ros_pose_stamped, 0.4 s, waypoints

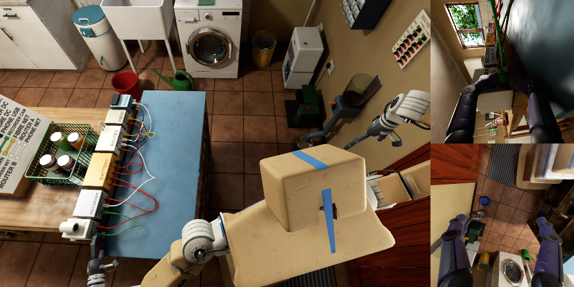R 226 -439 266, 0 0 -100, 0 100 0, 126, tips 0 -74 146, 0 74 147. L 179 723 50, 99 0 -11, -10 2 -99, 6, tips 0 11 146, 0 -12 146. Base. Camera -54 227 1077, 47 -9 -88, -24 -97 -3
right_pose: {position: {x: 0.2262, y: -0.4390, z: 0.2657}, orientation: {x: 0.000, y: -1.000, z: -0.001, w: 0.000}}
right_gripper: {position: 0.1261}
right_thumb: {thumb_x: 0.0000, thumb_y: -0.0744, thumb_z: 0.1461}
right_index: {index_x: 0.0000, index_y: 0.0736, index_z: 0.1467}
left_pose: {position: {x: 0.1792, y: 0.7229, z: 0.0503}, orientation: {x: -0.518, y: 0.533, z: -0.469, w: 0.477}}
left_gripper: {position: 0.0064}
left_thumb: {thumb_x: 0.0000, thumb_y: 0.0109, thumb_z: 0.1459}
left_index: {index_x: 0.0000, index_y: -0.0121, index_z: 0.1459}
base: {forward: 0.0000, left: 0.0000, turn_left: 0.000}

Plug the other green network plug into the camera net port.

right_pose: {position: {x: 0.2264, y: -0.4382, z: 0.2660}, orientation: {x: 0.000, y: -1.000, z: -0.001, w: 0.000}}
left_pose: {position: {x: 0.1780, y: 0.7225, z: 0.0522}, orientation: {x: -0.539, y: 0.546, z: -0.454, w: 0.453}}
left_gripper: {position: 0.0133}
left_thumb: {thumb_x: 0.0000, thumb_y: 0.0150, thumb_z: 0.1460}
left_index: {index_x: 0.0000, index_y: -0.0153, index_z: 0.1460}
